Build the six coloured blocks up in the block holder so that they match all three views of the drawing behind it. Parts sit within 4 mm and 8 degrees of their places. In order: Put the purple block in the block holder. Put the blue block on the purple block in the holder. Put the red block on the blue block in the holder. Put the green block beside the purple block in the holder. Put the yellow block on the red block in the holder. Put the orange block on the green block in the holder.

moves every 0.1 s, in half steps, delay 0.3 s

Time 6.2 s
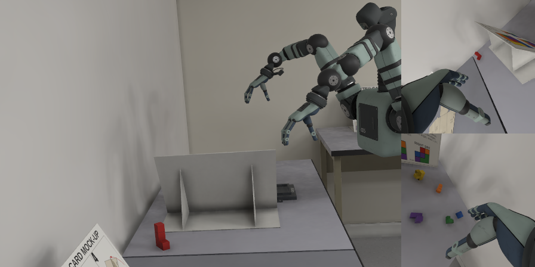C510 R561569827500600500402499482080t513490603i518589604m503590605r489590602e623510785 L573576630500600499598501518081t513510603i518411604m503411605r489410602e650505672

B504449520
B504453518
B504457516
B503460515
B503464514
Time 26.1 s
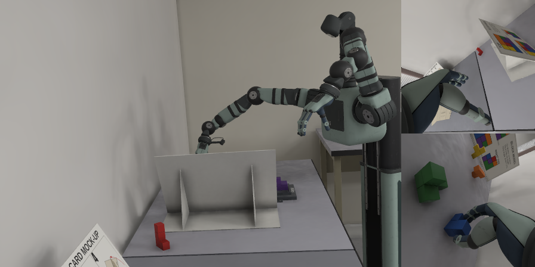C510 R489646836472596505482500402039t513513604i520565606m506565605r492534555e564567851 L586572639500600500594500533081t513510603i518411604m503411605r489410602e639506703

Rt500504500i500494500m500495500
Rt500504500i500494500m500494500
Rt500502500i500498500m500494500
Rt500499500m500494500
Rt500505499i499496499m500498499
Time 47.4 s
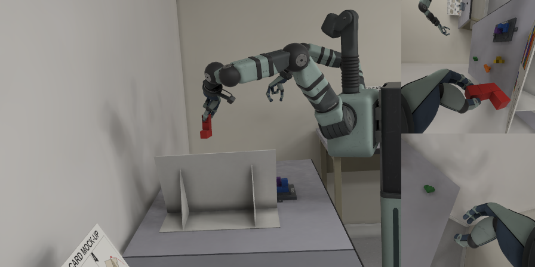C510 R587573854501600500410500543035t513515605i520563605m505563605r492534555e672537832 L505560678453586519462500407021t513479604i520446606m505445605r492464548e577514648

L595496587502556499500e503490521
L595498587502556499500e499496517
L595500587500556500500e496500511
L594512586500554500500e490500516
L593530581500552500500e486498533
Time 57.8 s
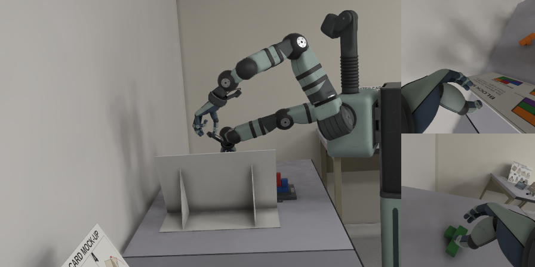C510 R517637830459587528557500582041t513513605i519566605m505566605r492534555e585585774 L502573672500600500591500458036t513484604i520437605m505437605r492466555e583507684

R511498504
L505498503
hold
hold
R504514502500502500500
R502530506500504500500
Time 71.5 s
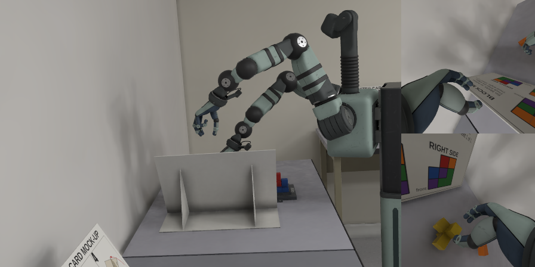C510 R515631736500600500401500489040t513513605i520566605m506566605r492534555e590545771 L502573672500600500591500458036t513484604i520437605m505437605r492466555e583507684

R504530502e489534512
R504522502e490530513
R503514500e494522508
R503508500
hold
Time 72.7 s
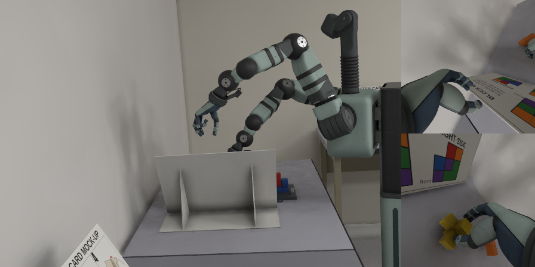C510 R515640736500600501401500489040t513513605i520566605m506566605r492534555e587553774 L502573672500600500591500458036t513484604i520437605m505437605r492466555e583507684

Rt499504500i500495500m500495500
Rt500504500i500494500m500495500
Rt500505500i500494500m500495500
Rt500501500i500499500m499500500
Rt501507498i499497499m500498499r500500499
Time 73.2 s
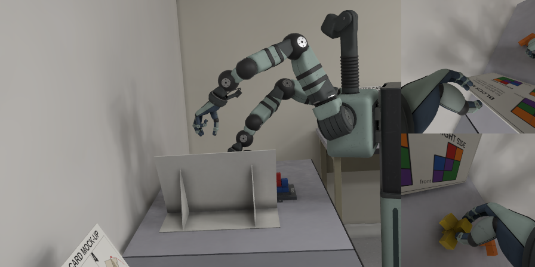C510 R515640736500600500401500489025t512520605i520558605m506558605r492534555e587553774 L502573672500600500591500458036t513484604i520437605m505437605r492466555e583507684

Rt501513496i499495498m500496498r500500498
Rt501515496i499493498m500494498r500500497
R506496500
R516490500500490500500i499492498m499493498r500500498
R528480499500478500500r500500498
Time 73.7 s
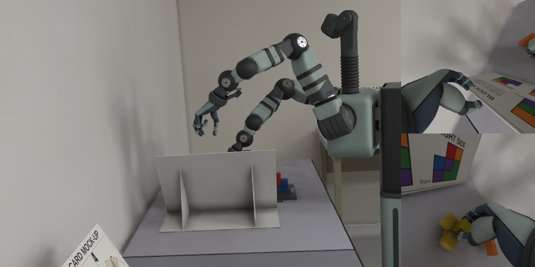C510 R515640736500600500401500489021t513522604i520556606m506556605r492534554e587553774 L502573672500600500591500458036t513484604i520437605m505437605r492466555e583507684

R544466499500464500500r500500498
R558454498497452500500
R568448497497444500500t502514496r500500498
R573448496499440498500
R574448495499440498500
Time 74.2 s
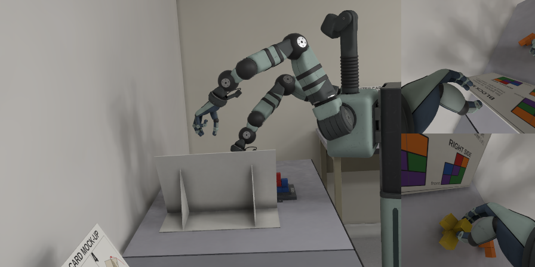C510 R520636735500600501403500474021t512522604i520555606m505555605r492534551e590547779 L502573672500600500591500458036t513484604i520437605m505437605r492466555e583507684

R574446495499440498500t501514496r500501498
R573448496500440500500e535470538
R573450496500438500500
R573452496499438498500
R570456496499442498500m500493497r500501500
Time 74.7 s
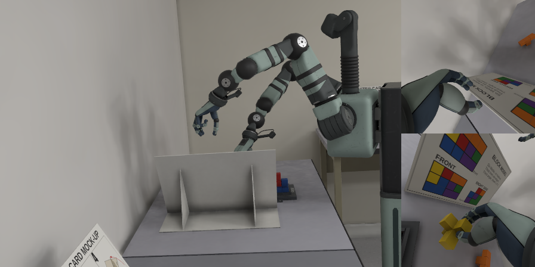C510 R538622734500600500430500429020t513522604i520555606m505555605r492534548e600535792 L502573673500600500591500458036t513484604i520437605m505437605r492466555e583507684

R563468497500448497500
R550482497502458499500
R533496498500472500500
R521502500499484498500
R511506501
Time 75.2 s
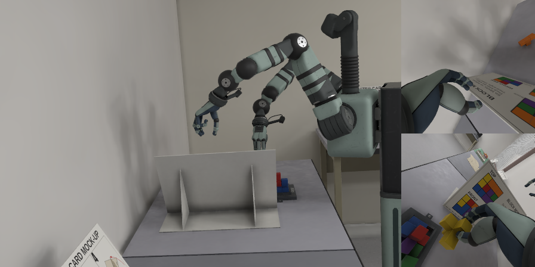C510 R556611733500600500476500403020t512522604i520555606m505555605r492535547e608528797 L502573673500600500591500458036t513484604i520437605m505437605r492466555e583507684

R506506500500498500500
R503504500
hold
hold
hold
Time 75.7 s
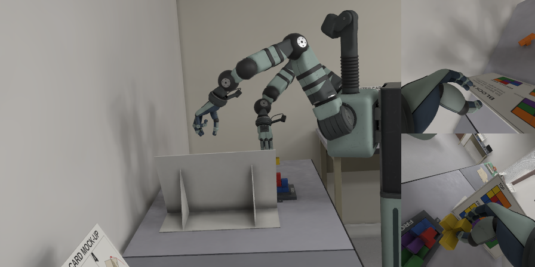C510 R561612733500600500490500400020t512522604i520555606m505555605r492536547e608527797 L502573673500600500591500458036t513484604i520437605m505437605r492466555e583507684

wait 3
R506514500500498500500
R506526500500498503500
R504526499500498503500
R503522500
R502528499
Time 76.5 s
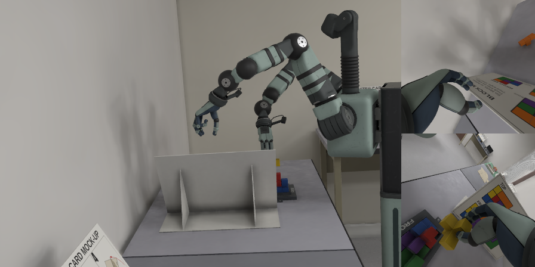C510 R562614733500600500491500400020t512522604i520555606m505555605r492536547e608528797 L502573672500600500591500458036t513484604i520437605m505437605r492466555e583507684

R502534496
R503530497
R504522499
R503526500
R503534500
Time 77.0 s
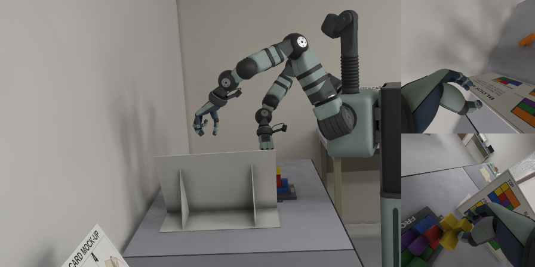C510 R561622732499600500492500400020t512522604i520555606m505555605r492536547e604532796 L502573673500600500591500458036t513484604i520437605m505437605r492466555e583507684

R503530500
R504522502
R507518505
R510518505e494516508
R508518504e493518511
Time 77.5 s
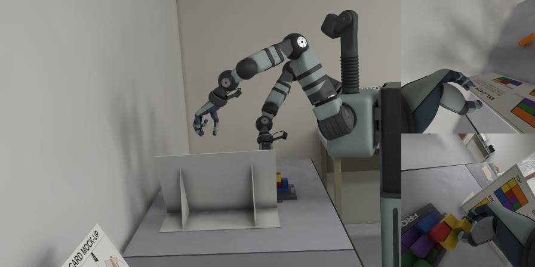C510 R561630732499600500492500400020t512522604i520555606m505555605r492536547e600537795 L502573673500600500591500458036t513484604i520437605m505437605r492466555e583507684

R504518502e491516502
R503516500
R500512500
R502506499
hold
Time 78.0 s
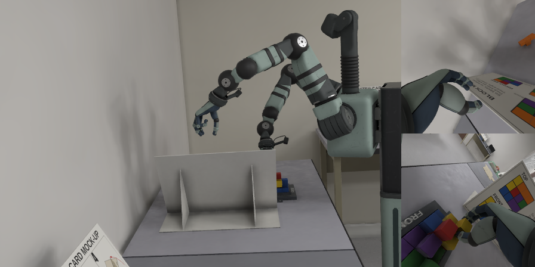C510 R562635732499600500492500400020t512522604i520555606m505555605r492536547e599540797 L502573673500600500591500458036t513484604i520437605m505437605r492466555e583507684

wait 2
Rt500507499i499496499m500497499 Lt500503500i500497500m500497500
Rt499500500i500500501m500499500
Rt500499500i500501500m500501500
hold
R503500503t501500500i500501500m500501500
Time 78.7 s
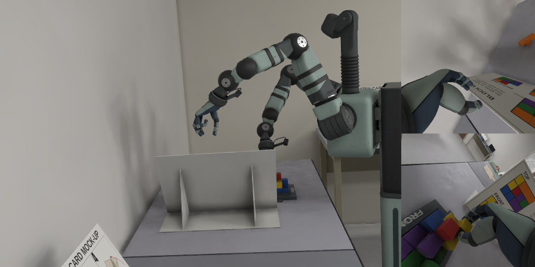C510 R562636732499600500492500400021t512521604i520555605m505555605r492536547e598541796 L502573673500600500591500458038t513486604i520435605m505435605r492466555e583507684

Rt500499500i500502500m500502500
Rt500496500i500506500m500506500
Rt500495500i500507499m500506500r500499504
Rt500497500r500498505
Ri500502500r500498505
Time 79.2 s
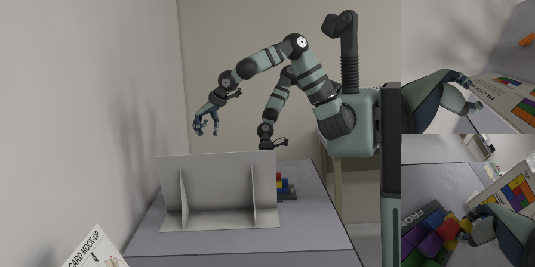C510 R562636732499600500492500400025t512519605i520557606m505557605r492536547e598541796 L502573672500600500591500458041t513487604i520434605m505434605r492466555e583507684

Rr500500504
Rr500500503
hold
Rr500500501
R503488500 L502504512500502500500
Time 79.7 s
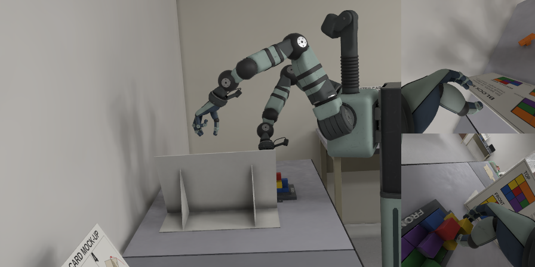C510 R562636732499600500492500400035t512515605i520563605m505563605r492534553e598541796 L502573672500600500591500458041t513487604i520434605m505434605r492466555e583507684

R503468500 L501514528500504500500
R504444515500506500500 L498530554500506500500
R511424538500516500500 L496546579500510500500
R516420568500530500500 L496558598500512500500
R521430592500542500500 L494564607498512501500
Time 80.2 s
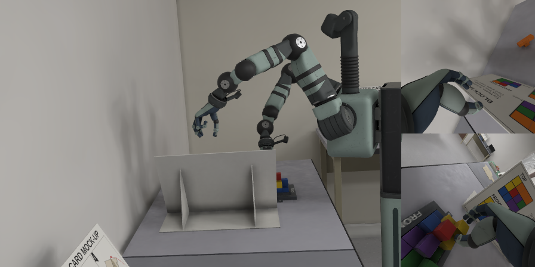C510 R562632732499600500491500400035t512515605i520563606m505563605r492534555e599539796 L502575676500600500590500456041t513487604i520434605m505434605r492466555e583507685

R525442607500548500500 L494566610500514500500
R526448611500550500500e606476570 L493566609501514502500
R526452611500552500500 L493568606501514502500e476532536
R526454611500552497500 L493568606500514500500e473526518
R525452613500552497500 L491566607500514500500e468528509
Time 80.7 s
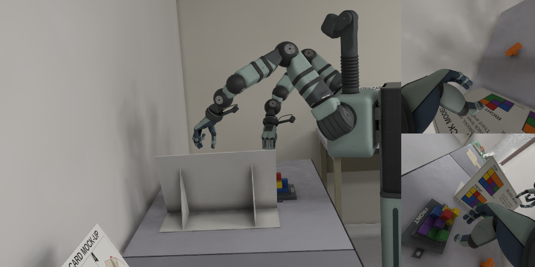C510 R567614755499600500458500409035t512515605i520563606m505563605r492534555e620526810 L499592704501600500584499446041t513487604i520434605m505434605r492466555e578514699

R525452613502554499500 L491568607501514502500e463536515
R526454614502554499500 L491568607501512502500e461546522
R525452613502552499500e589524524 L490568606501512502500e462558532
R523452614502552499500e578548536 L492572604501514502500e459566529
R523452614502552499500e562562539 L492576604500514500500e459574532
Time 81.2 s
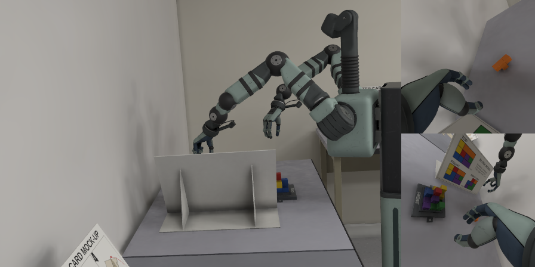C510 R573601785499600500420499440035t512515605i520563606m505563605r492534555e650524823 L497611733501600500576499435041t513487604i520434605m505434605r492466555e571522705

R523452614502552499500e543560535 L491570589500510500500e466576531
R523450614502554499500e528552526 L494562570501508502500
R525452613502554499500e511542519 L498546544501506502500
R526450611503552497500e500526513 L500532521501504502500
R525450610503552497500 L499518508
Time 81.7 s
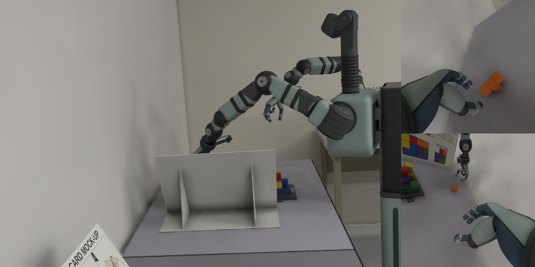C510 R579589817499600499401499484035t512515605i520563606m505563605r492534555e671537832 L494630760501600500569499428041t513487604i520434605m505434605r492466555e561539713

R523454604502550499500 L500510503
R520458591502544499500 L502506499
R514468569503534497500
R509478542503520497500
R503488516503508500500
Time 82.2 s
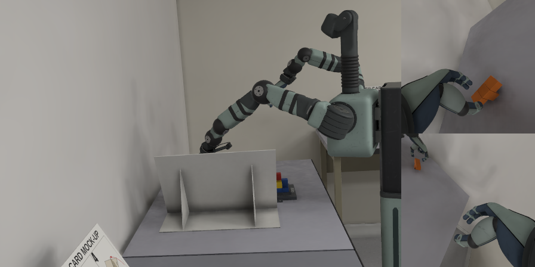C510 R586577846499600499405500531035t512515605i520563606m505563605r492534555e673542834 L494637765500600500567500426041t513487604i520434605m505434605r492466555e558548716

R501496502
hold
hold
hold
hold
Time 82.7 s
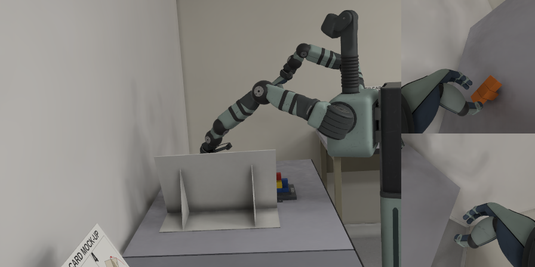C510 R587573854500600500409500542035t512515605i520563606m505563605r492534555e672539833 L494637765500600500567500426041t513487604i520434605m505434605r492466555e558548716

R499498493 L499500493
R498498491
hold
L500498497
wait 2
L501504502
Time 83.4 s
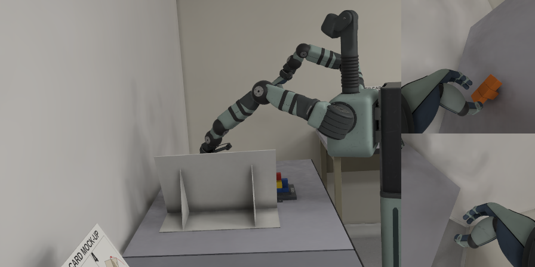C510 R587573853500600500409500542035t512515605i520563606m505563605r492534555e672539833 L493637765500600500567500426041t513487604i520434605m505434605r492466555e558548716

L501514507
L502526509
L503534503498500501500
L502532499
L500524497
L500512497
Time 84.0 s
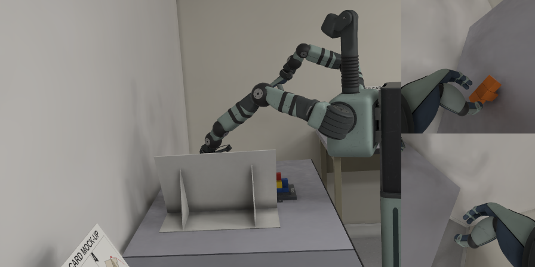C510 R587573853500600500409500542035t512515605i520563606m505563605r492534555e672539833 L493640766500600500567500426041t513487604i520434605m505434605r492466555e558551717

L502504496
hold
hold
Lt500499501
Lt500496501i500503501m500504500
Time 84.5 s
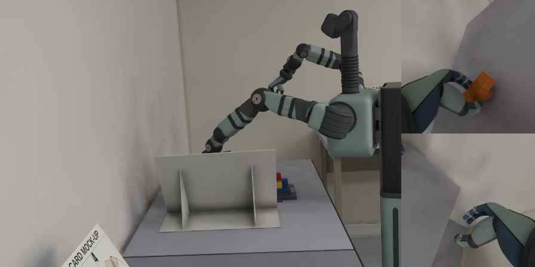C510 R587573853500600500409500542035t512515605i520563606m505563605r492534555e672539833 L493646766500600500567500426041t513487604i520434605m505434605r492466555e557555718

Lt500495500i500504501m500505500
Lt500495500i500505500m500505500
Lt500495500i500506500m500505500
Lt500496500i500506500m500505500
Lt500495500i500505500m500505500
Lt500495500i500506500m500505500
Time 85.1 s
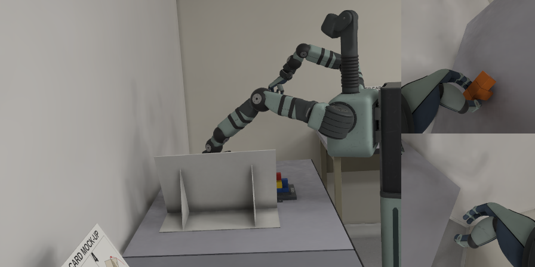C510 R587573853500600500409500542035t512515605i520563606m505563605r492534555e672539833 L493646766500600500567500426030t513481605i520439605m505440605r492466555e557555718

Lt500499500i500506500m500503500
Lt500495499i500502499m500502499
Lt501489497i500503498m500504498r500500498
Lt501483495i499505498m500506497
Li499507498r500500497
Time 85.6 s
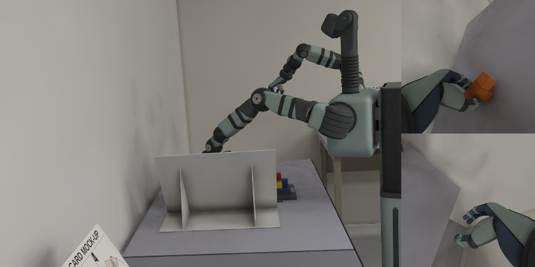C510 R587573853500600500409500542035t512515605i520563606m505563605r492534555e672539833 L493646766500600500567500426023t513480605i520445606m505444606r492466555e557555718

L506486498500506500500i499508498m499508497
L512468495500512500500r500500498
L526456491502524499500r500500498
L544454487502540499500
L555456485502552499500r500500498
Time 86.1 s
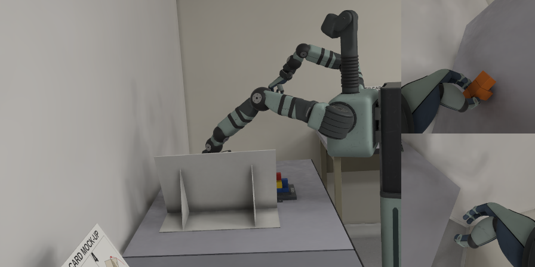C510 R587574853500600500409500542035t512515605i520563606m505563605r492534555e672539833 L494643766500600499564500423021t513477604i520444605m505444605r492466552e557552717

L558462485500558500500
L561470485500560500500r500499498
L561474482502560499500
L561474482502560499500
L561476482502560499500r500499499
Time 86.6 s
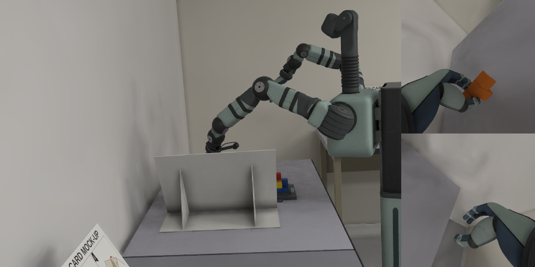C510 R587573853500600500409500542035t512515605i520563606m505563605r492534555e672539833 L508633763499600499523500403021t513477604i520444605m505444605r492466549e559543713

L562476484502558499500
L562476484500560500500
L562476484499560498500
L560476484499558498500
L560478484502558499500e500494494
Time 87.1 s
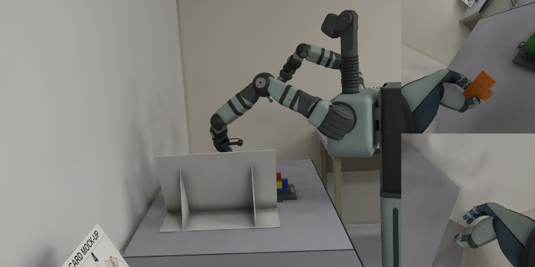C510 R587573853500600500409500542035t512515605i520563606m505563605r492534555e672539833 L522628759500600500475500403021t513477604i520444605m505444605r492465548e559540711

L561478482502558499500e497490487
L562476484502560499500e501486486
L562476484499560498500e505488493
L561476485499558498500e507488499
L562478484500558500500e513484502
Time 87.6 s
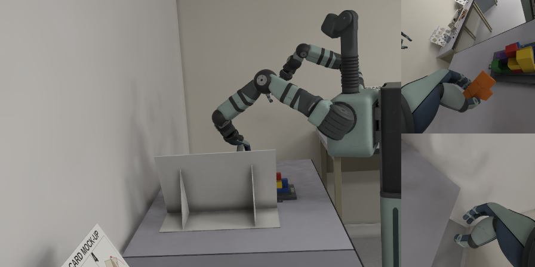C510 R587574853500600500409500542035t512515605i520563606m505563605r492534555e672539833 L538622756500600500428500431021t513477604i520444605m505444605r492465548e560538710

L561482482500558500500e518486509
L561484482500558500500e522488513
L554492486499552498500e521492516
L544498487499542498500e518496519
L531506490500530500500e513500515
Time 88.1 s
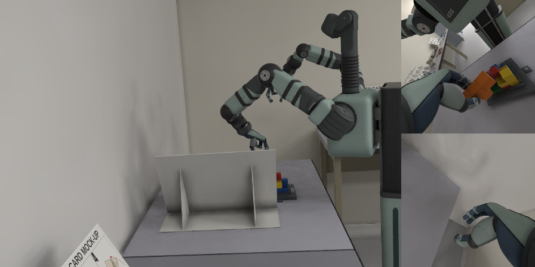C510 R587574853500600500409500542035t512515605i520563606m505563605r492534555e672539833 L554617752500600500402500479021t513477604i520444605m505444605r492465548e564532711

L519510492500518500500e508502509
L512512495500510500500e500504506
L506510495e496504501
hold
L500500497
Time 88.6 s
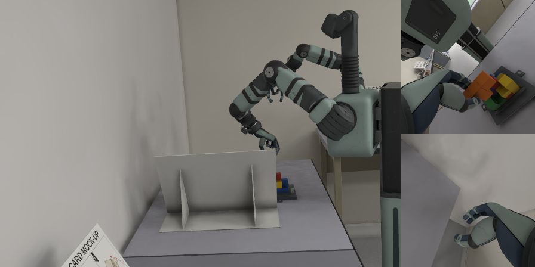C510 R587573853500600500409500542035t512515605i520563606m505563605r492534555e672539833 L563617750500600499400500509021t513477604i520444605m505444605r492465548e570530715

hold
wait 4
L500512500
L500522503500498497500
L500522503
L499520498
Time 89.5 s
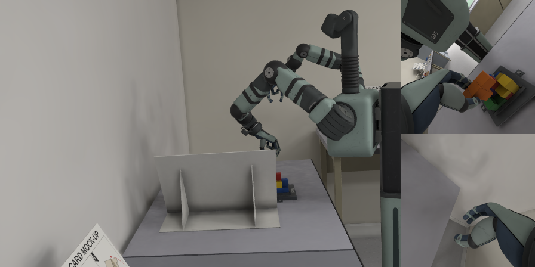C510 R587573853500600500409500542035t512515605i520563606m505563605r492534555e672539833 L563619750500600499400500509021t513477604i520444605m505444605r492465548e570530715

L498528494
L499536493e487518503
L500530494
L500520494
L502520496
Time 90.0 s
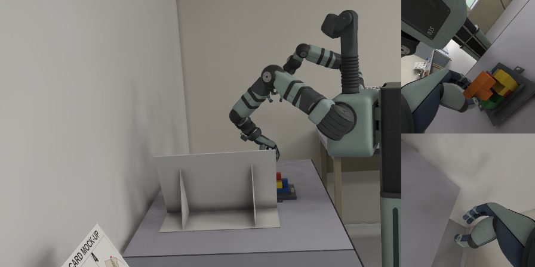C510 R587573853500600500409500542035t512515605i520563606m505563605r492534555e672539833 L563626750501600499400501509021t513477604i520444605m505444605r492465548e567536717

L506524498
L505528496e493516504
L503528495e489516499
L502518493t505485496m500507498r500499499
hold
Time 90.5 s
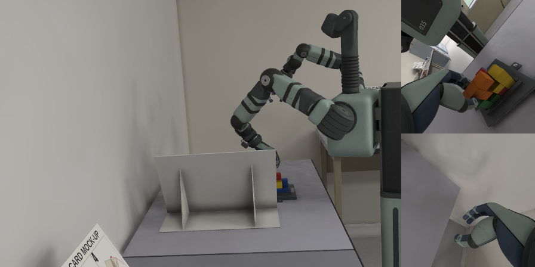C510 R587573853500600500409500542035t512515605i520563606m505563605r492534555e672539833 L563632750501600500400501509021t511477604i520445605m505444605r492465548e566538718

hold
hold
L500502494508500501500
L501502492517498499500e489490481
L501504489521498497500
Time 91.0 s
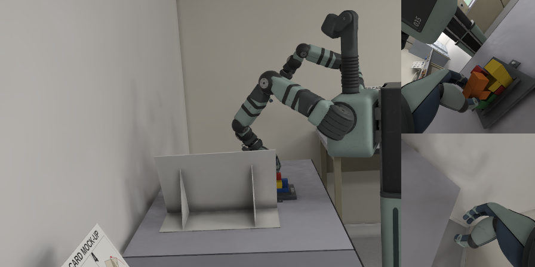C510 R587573853500600500409500542035t512515605i520563606m505563605r492534555e672539833 L563636750501600500400501509021t512478604i520444605m505445605r492464547e565540718

L499506490524500498500
L499506490524500498500
L501504492524500498500i498509498m500506498
L501504492521500497500
L501506492517498499500
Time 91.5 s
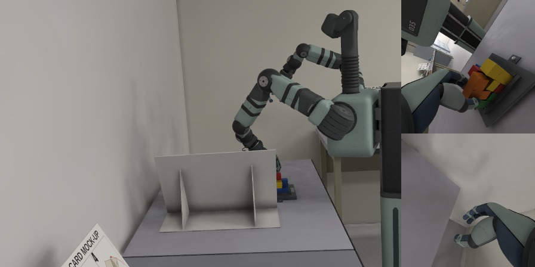C510 R587573853500600500409500542035t512515605i520563606m505563605r492534555e672539833 L563637749502599514400501509021t513478604i520444605m505445605r492464547e564537715

L502508496510498499500
L500508497504500499500
hold
hold
hold
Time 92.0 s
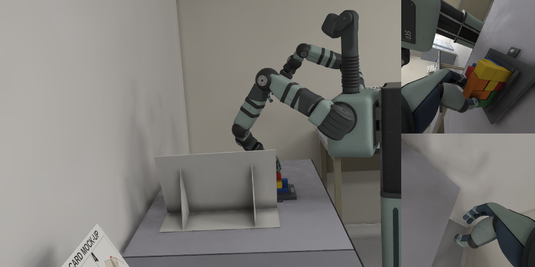C510 R587573853500600500409500542035t512515605i520563606m505563605r492534555e672539833 L563637748504595531400502508021t512478604i519445605m505445605r492464547e561537711

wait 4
Lt502492498i500504499m500503499
Lt499500500i500501500m500501500
Lt500501500i500499500m500499500
hold
Lt501499500i500498501m500498500
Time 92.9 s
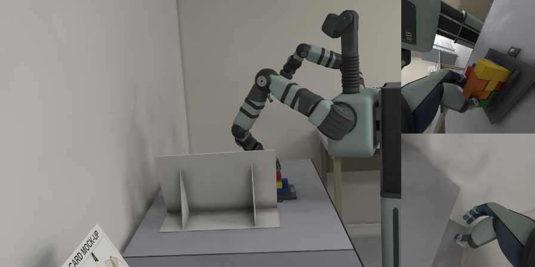C510 R587573853500600500409500542035t512515605i520563606m505563605r492534555e672539833 L563637748505595531400502509021t512479605i519445605m505445605r492464547e561537711

Lt501500500i500497501m500498500
Lt501503500i500492501m500495500
Lt500505499i501489500m500494500r500501504
Lt500504499i502488500
Lt500501500i502488501r500501504
